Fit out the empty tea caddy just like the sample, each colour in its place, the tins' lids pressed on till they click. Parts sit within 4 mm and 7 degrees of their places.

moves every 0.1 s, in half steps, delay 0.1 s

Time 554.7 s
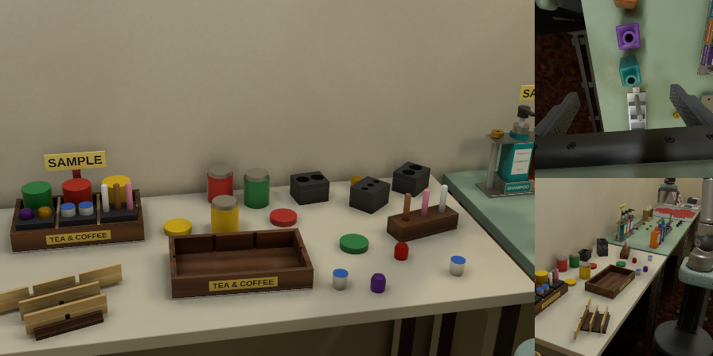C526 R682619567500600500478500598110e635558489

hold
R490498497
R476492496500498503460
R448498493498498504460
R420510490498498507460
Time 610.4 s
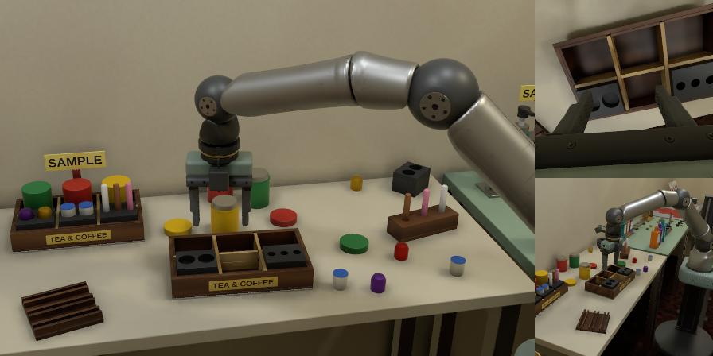C526 R483663540501600503600499500075e561588499

R583484572503516498500
R584486574503516498500
R583488575504516499500
R581486573503516500500
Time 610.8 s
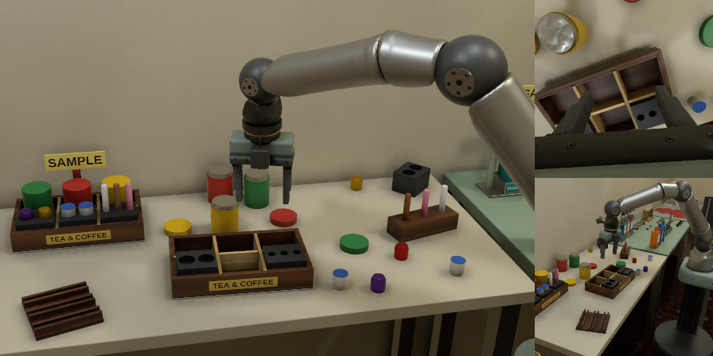C526 R502660556502600505599498487075e571580502

R583486572502516499500
R584486574503516498500
R581486573504516499500
R583488572504516499500
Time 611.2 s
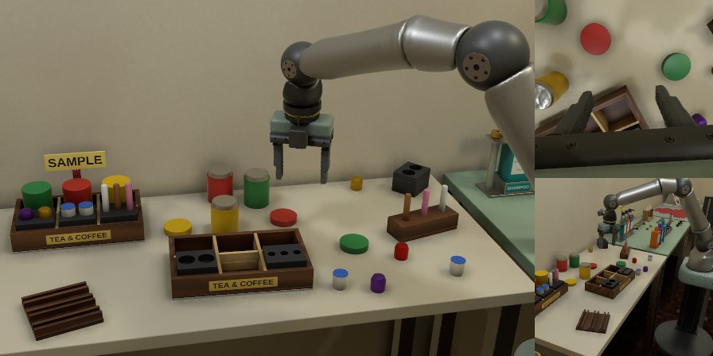C526 R520657572503600507597498475075e579576506

R584486574503516498500
R583486572503516498500
R583486575503516500500
R581486573503516500500e528500532
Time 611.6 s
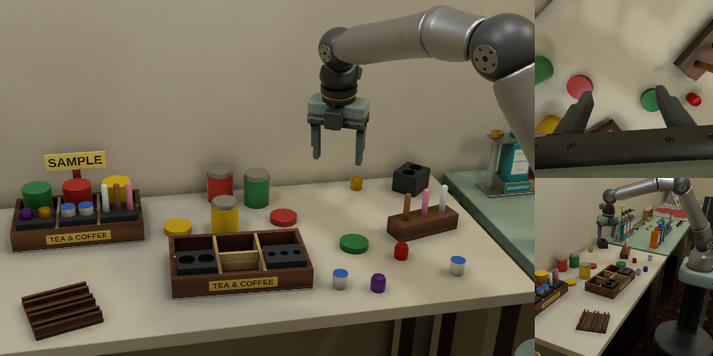C526 R539653588505599509593498463075e585574510

R584488574503516498500
R583488572503516498500
R581486573504516499500
R583486575504516499500
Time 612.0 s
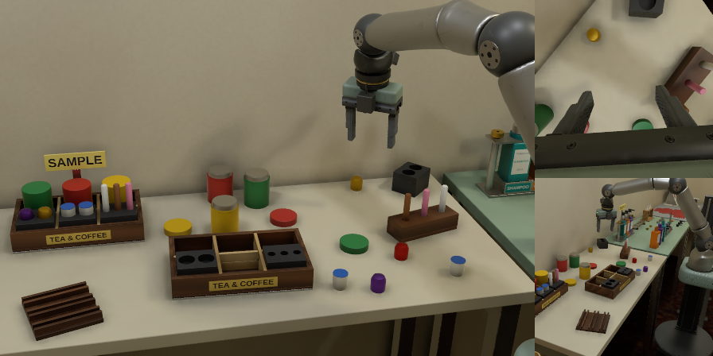C526 R557651605507599510588499452075e590575517

R583486572504516499500
R583488572504516499500
R580486569502514499500
R566490557502512499500
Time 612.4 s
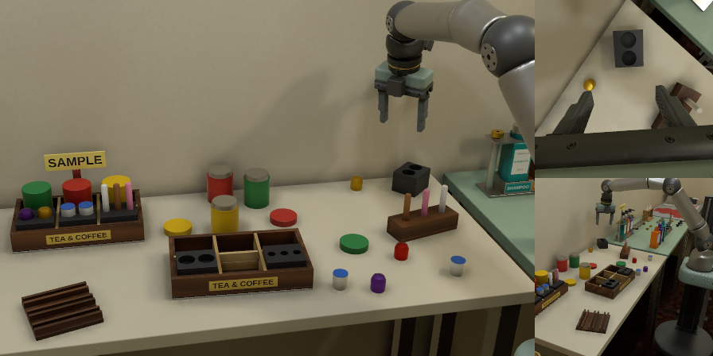C526 R576647621509599512581500441075e594579526

R545494541503508500500
R522496521
hold
hold
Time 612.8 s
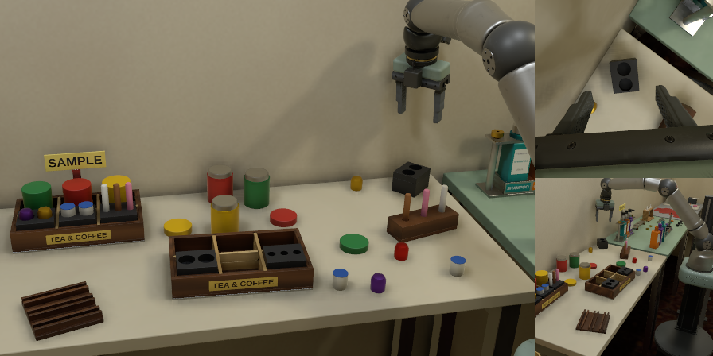C526 R584646628509599512578500438075e597582533

hold
R500526500
R499558498
R498584497499498498500
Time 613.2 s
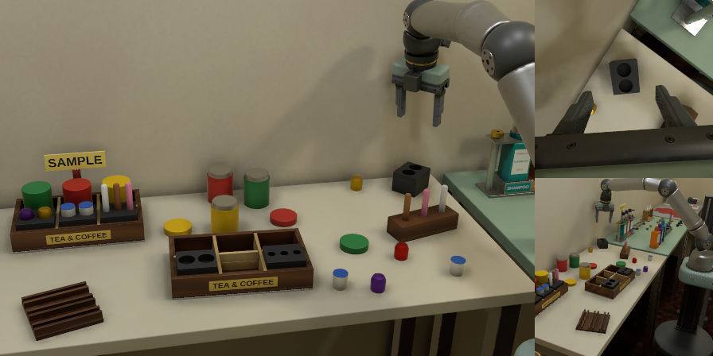C526 R584650628509599512578500438075e597583533

R498598497
R496602498500496500500
R496594498
R499570498
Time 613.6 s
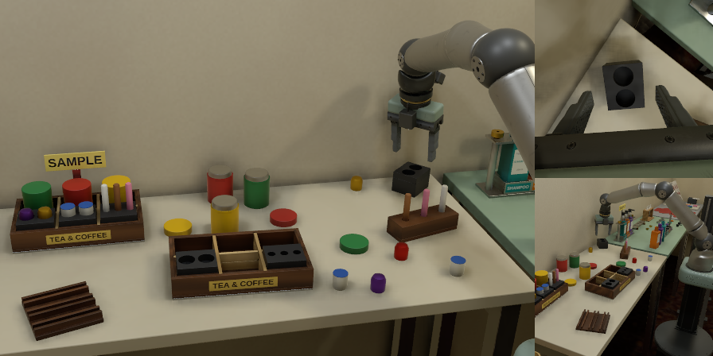C526 R583671628510599512580500439075e594586535

R500546500
R500522500
hold
hold
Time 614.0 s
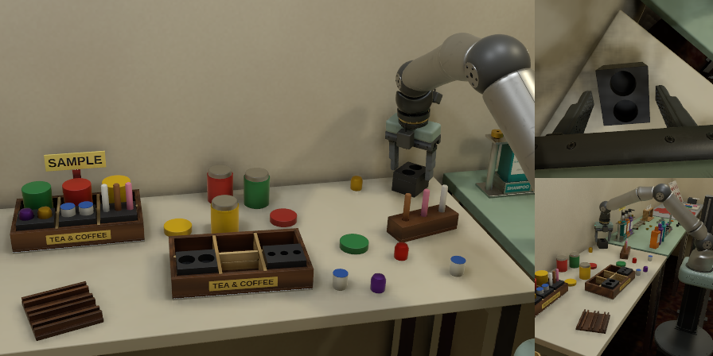C526 R583680628510599512580500439075e592589538

R500498500500500500473
hold
hold
hold
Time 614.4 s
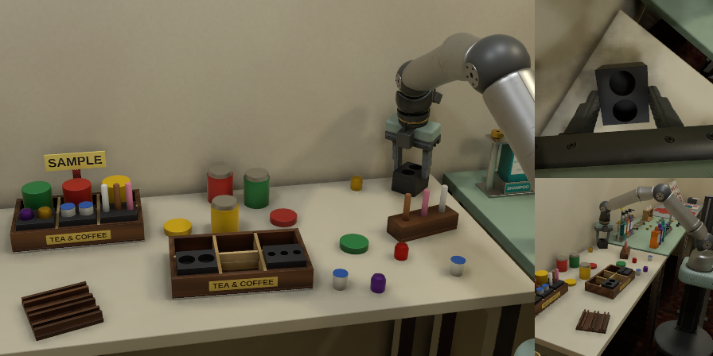C526 R583680628509599512580500439057e592589537

hold
hold
R487488487500488500500
R472478471500476500500
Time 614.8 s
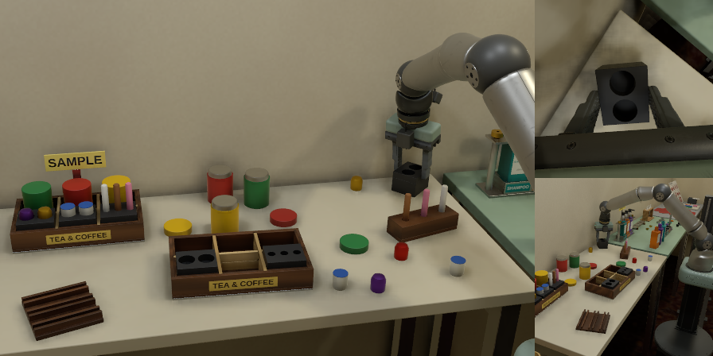C526 R583680627509599512580500440057e592589537

R458476457500468500500
R448480447500464500500
R443482441500462500500
R443482441500462500500e507468461
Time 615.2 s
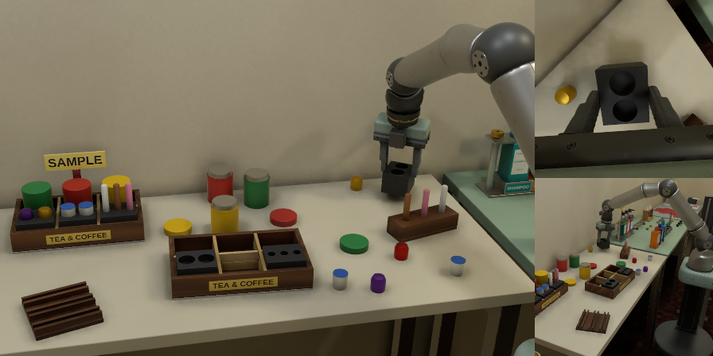C526 R573675617506599514593500463057e592582530

R441484442500462500500
R441482442500464500500
R441482439500464500500
R444482442500462500500
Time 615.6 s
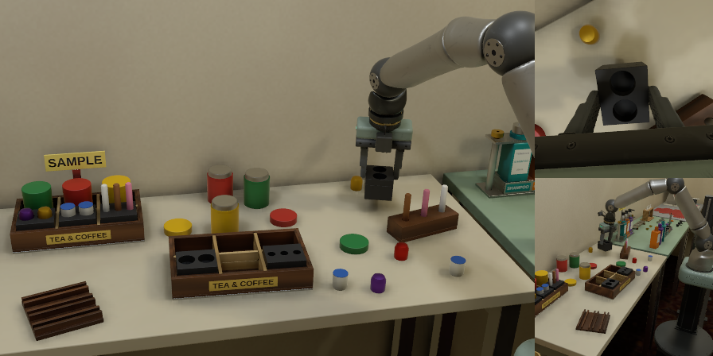C526 R560671604502599516600500491057e593576521

R441484442498462501500
R443484441497462500500
R443482441500462500500
R443482441500462500500
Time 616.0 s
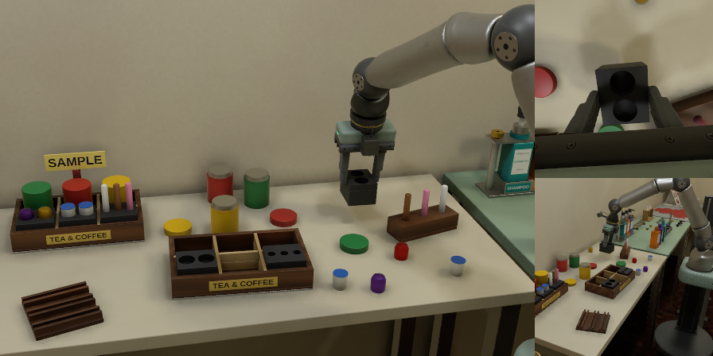C526 R547668591497599515598500520057e594572514

R443482441500462500500
R443484441500462500500
R441484439500462500500
R443484441500462500500
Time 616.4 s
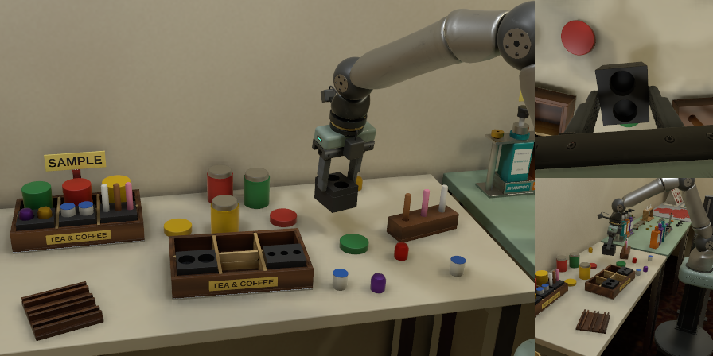C526 R534664578493599514588500548057e594569509

R441482439498462501500
R443482441498464501500
R443482441500462500500
R443482441500462500500
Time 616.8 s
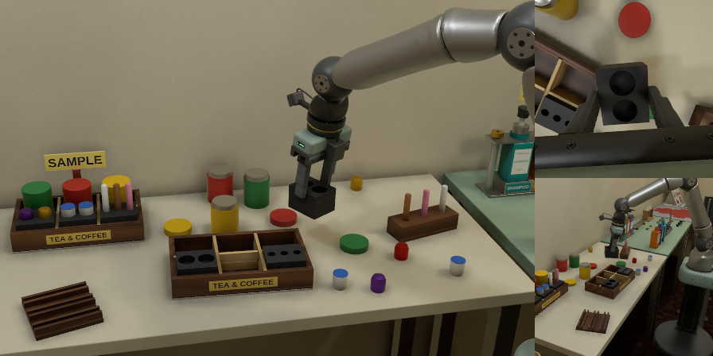C526 R521660564489599511570500571057e593568505

R443484441500462500500
R441484439500462500500
R441482439500462500500
R444482440500462500500e486506501
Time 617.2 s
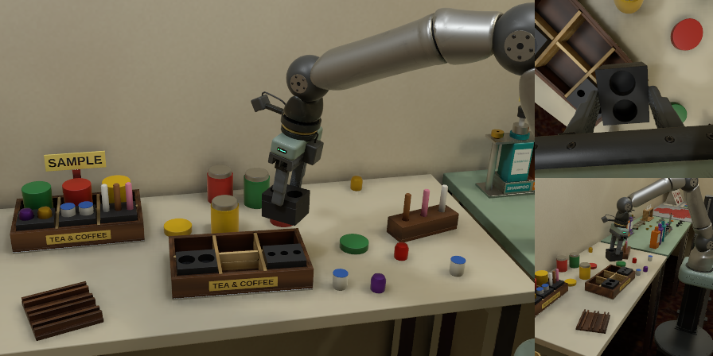C526 R508656551486599507546500589057e590569503

R443484441498464501500
R447486443498464501500
R450496447500462500500
R458510454500462500500
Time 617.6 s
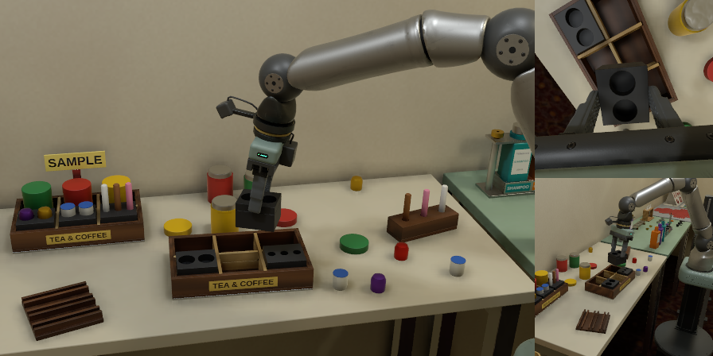C526 R496653538485599503519500598057e586571503

R469530468500462500500
R480546478501464502500
R490554490500472503500
R498552497500482500500
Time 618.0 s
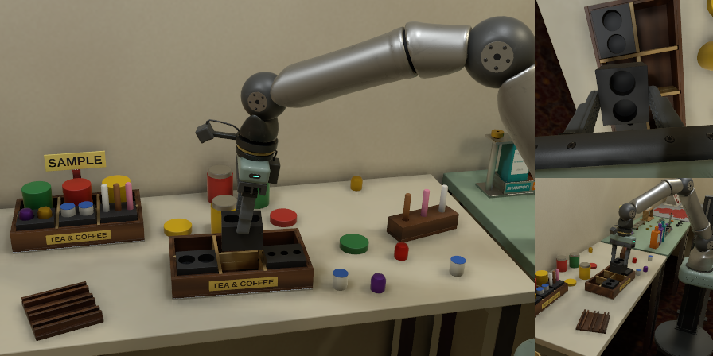C526 R490661531484599499491500600057e581574505

R500534500
R500514497500498500500
hold
R501500502
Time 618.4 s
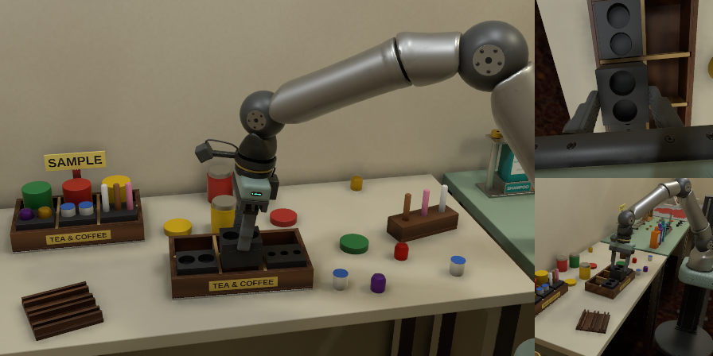C526 R490667531484599498485500599057e579576506

hold
hold
R500500500
R500504500
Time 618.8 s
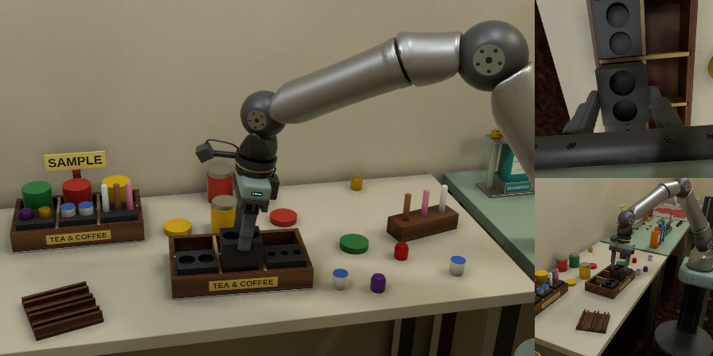C526 R490667531484599498485500599057e579576507

R500508500
R500510500
R500510500
R500510500
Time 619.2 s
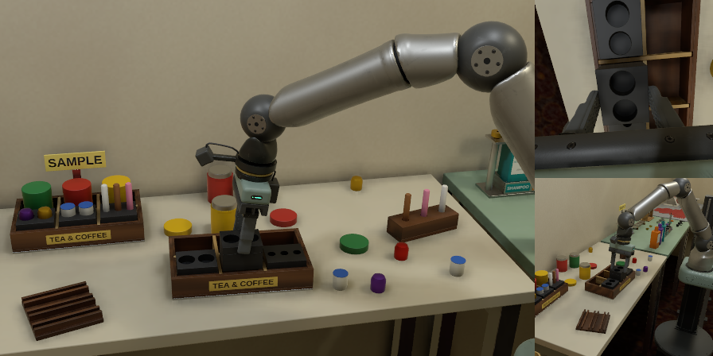C526 R490669531484599498485500599057e579576507

R500510500
R500510500
R501510502
R501510502
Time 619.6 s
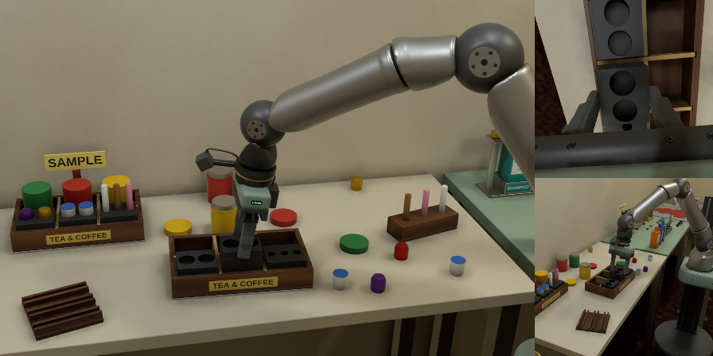C526 R490672531484599498485500599057e578577507

R500510500
R500510500
R500510500
R500512500
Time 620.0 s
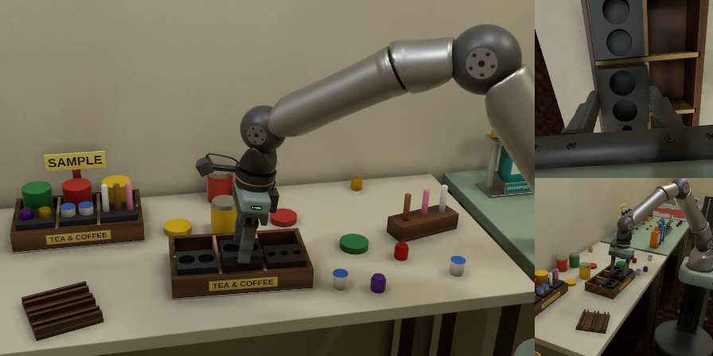C526 R490674531484599498485500599057e577578508

R500512500
R500510500
R500510500
R500510500
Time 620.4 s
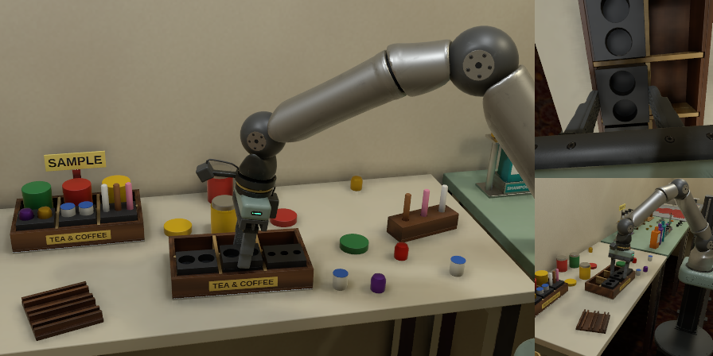C526 R490677531484599498485500599057e577578508

R500508500
hold
hold
R500500500500500500510
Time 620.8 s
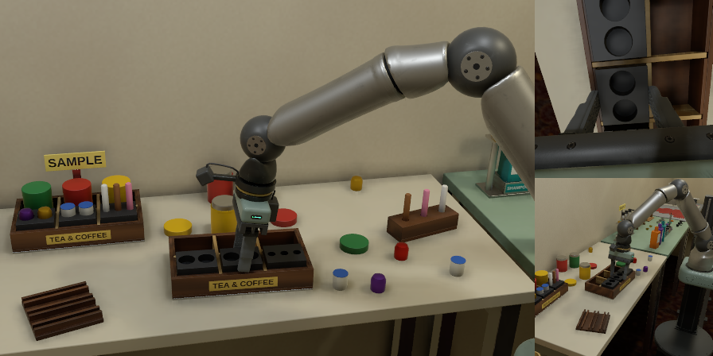C526 R490678531484599498485500599057e576579508

R500500500500500500508
hold
hold
hold
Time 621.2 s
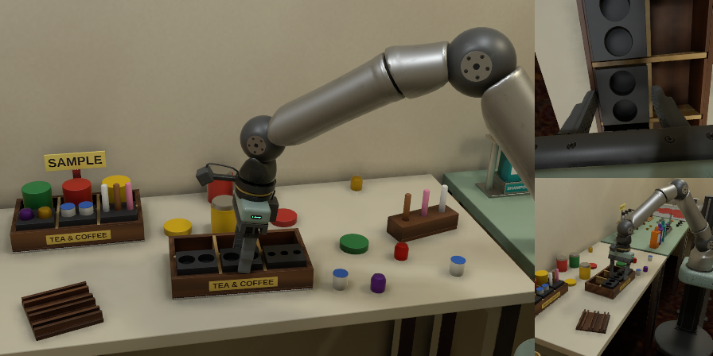C526 R490678531485599498485500599065e576579508

hold
R503476500500500497500
R507454499
R526446497501500494500
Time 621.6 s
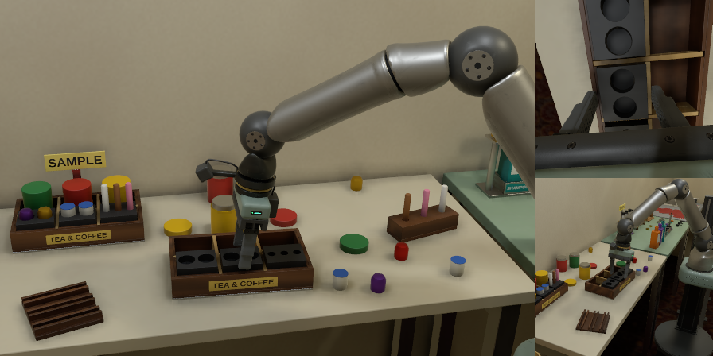C526 R490675531486599498485500599065e576578508

R550454496501500492481
R575478494503500490500
R592506493501500489500
R597522494500500490500
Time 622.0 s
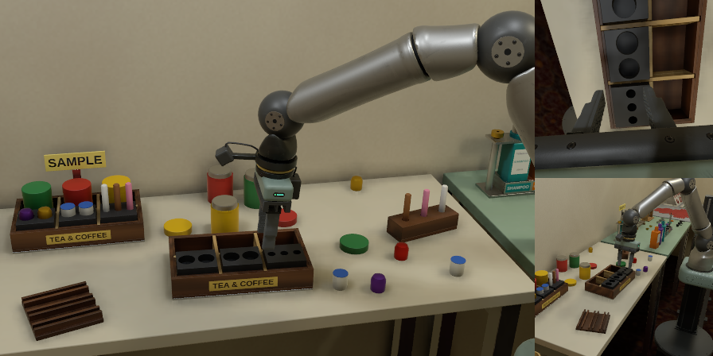C526 R503668530491600499485499599046e584572504

R597524494501500492500
R596522492501500492500
R592522493501500492500
R573518495501500494500
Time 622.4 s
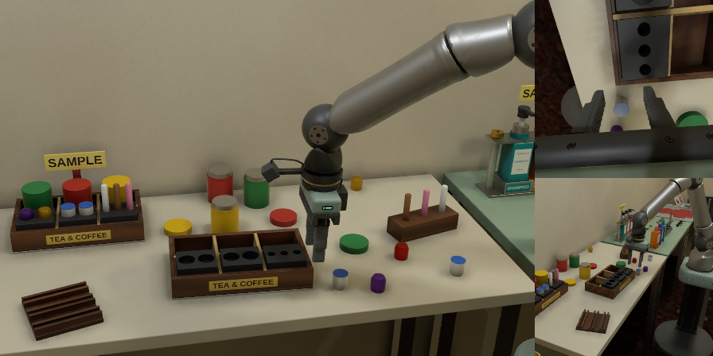C526 R525673529498600500485500599046e595566499

R552512494
R527506499500500497500
R508502501
hold
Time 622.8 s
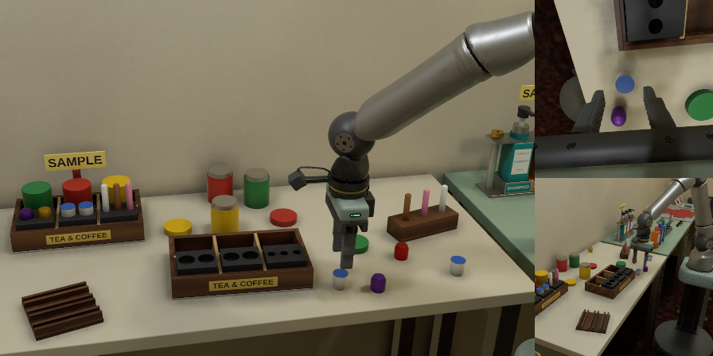C526 R534675528500600500485500599046e601563496

hold
R498524501
R498550501e480514526
R498552501
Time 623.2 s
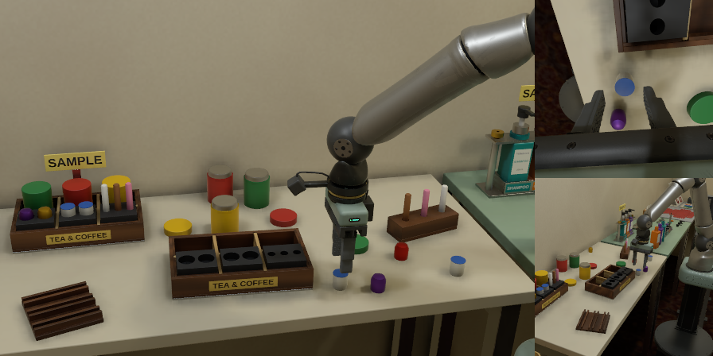C526 R534679528500600500485500599046e599564497

R501540502
R500522500
hold
R500500500
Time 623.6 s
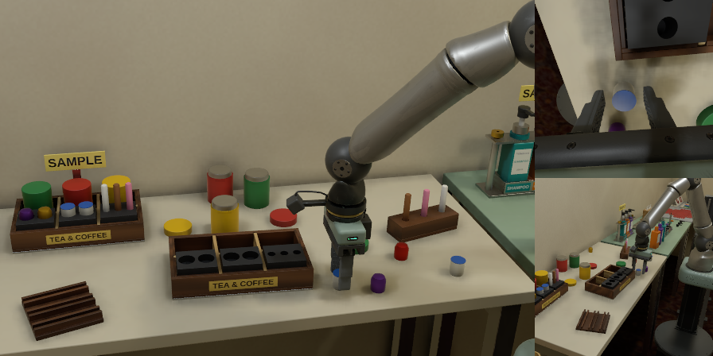C526 R534686529500600500485500599046e595566501

R500500500500500500478
hold
hold
hold
